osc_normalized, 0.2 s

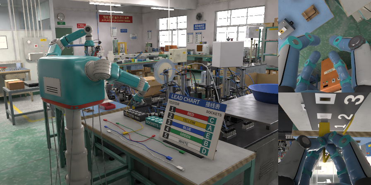R 585 2 103, 9 62 -78, -63 64 44, 0, tips 0 -1 120, 6 0 123, 0 9 121, -10 0 122. L 427 346 510, 0 -1 -100, 0 -100 1, 24, tips 0 19 123, 19 0 123, 0 -19 123, -19 0 123. Base. Camera -849 -1359 628, 72 66 -21, 67 -74 -2

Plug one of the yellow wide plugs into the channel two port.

[0.000, 0.004, -0.029, 0.016, -0.003, -0.012, 1.00, 0.000, 0.000, 0.000, 0.000, 0.000, 0.000, 0.000, 0.000, 0.000, 0.000, 0.000, 0.000, 0.000, 0.000, 0.000, 0.000, 0.000, 0.000, 0.62, 0.000, 0.000, 0.000, 0.000, 0.000, 0.000, 0.000, 0.000, 0.000, 0.000, 0.000, 0.000, 0.000, 0.000, 0.000]
